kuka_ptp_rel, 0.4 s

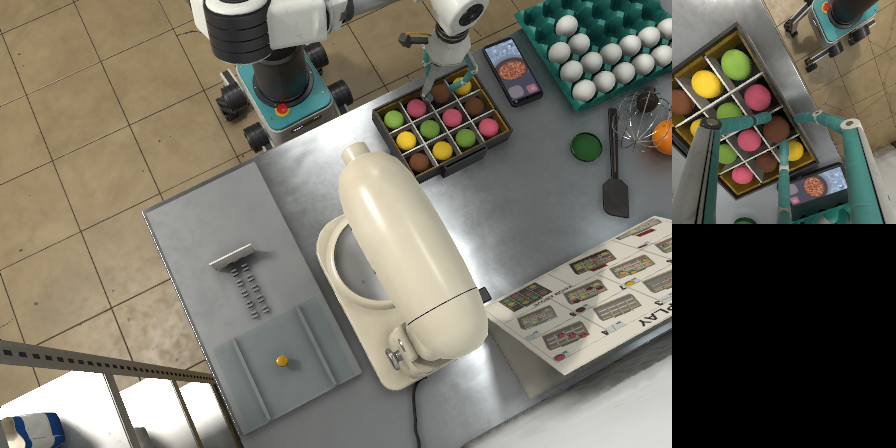R joints 118 -1 -103 95 112 -76 -27, 494 189 52, 0 0 -100, -47 88 0, 42, tips 0 -29 199, 22 12 198, -25 15 199. Torso joints 287. Base. Camera 966 -275 1189, -26 11 -96, 48 87 -3

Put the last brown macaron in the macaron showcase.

PTP_REL {A1 -0.01, A2 0.02, A3 -0.02, A4 0.13, A5 -0.04, A6 0.06, A7 0.10}
GRIP(45.1)
SET_thumb({thumb_x 0.0, thumb_y -5.1, thumb_z 0.7})
SET_index({index_x 1.6, index_y 1.5, index_z 0.2})
SET_middle({middle_x -6.2, middle_y 6.9, middle_z 1.4})
